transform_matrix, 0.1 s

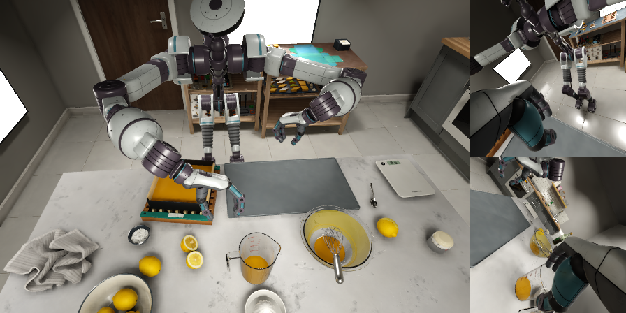R 948 -35 221, 40 20 -89, -5 98 20, 64, tips 21 16 153, 30 100 154, 6 100 154. L 575 272 179, -1 -1 -100, 65 76 -1, 31, tips 21 -32 153, 30 -83 155, 6 -83 154. Base. Camera 1417 -45 913, -72 7 -70, 10 100 0
right matrix: -0.914 -0.048 0.403 0.948 0.039 0.978 0.204 -0.035 -0.404 0.202 -0.892 0.221; gripper: 0.064; thumb: 0.021 0.016 0.153; index: 0.030 0.100 0.154; middle: 0.006 0.100 0.154
left matrix: -0.762 0.647 -0.008 0.575 0.647 0.762 -0.006 0.272 0.002 -0.009 -1.000 0.179; gripper: 0.031; thumb: 0.021 -0.032 0.153; index: 0.030 -0.083 0.155; middle: 0.006 -0.083 0.154
base: 0.000 0.000 0.000

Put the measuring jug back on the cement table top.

done
